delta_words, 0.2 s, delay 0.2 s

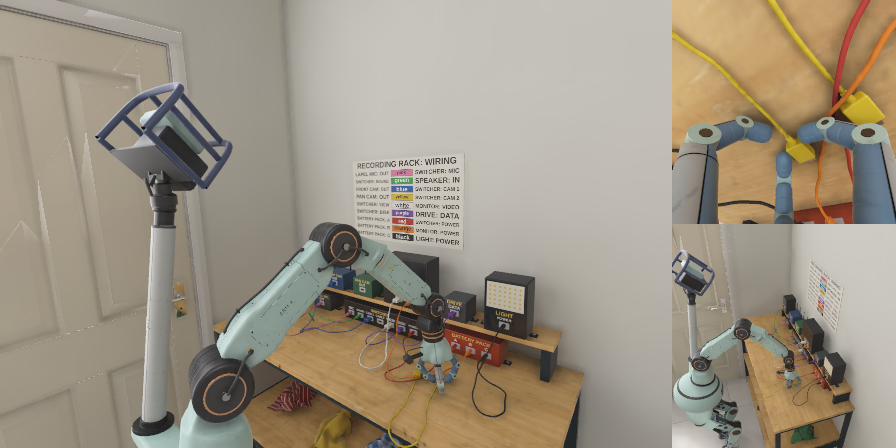R 278 627 903, 15 99 0, 22 -3 97, 29, tips 0 -22 133, 20 13 132, -19 11 133. Base. Camera 628, -1 15 99, 100 5 0

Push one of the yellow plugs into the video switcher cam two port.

R right 1 down 2 near 1 tipaway 0 close 7t500506500i500499501m502498499
